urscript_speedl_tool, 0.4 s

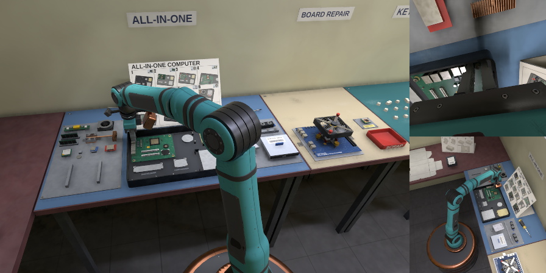R -291 765 871, 0 100 0, -21 0 98, 14. Camera 786, 2 65 76, 100 -3 0

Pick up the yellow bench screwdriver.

speedl(in_tool([-0.009, 0.000, -0.091, 0.00, 0.00, 0.00]), a=5)
rq_move(222)
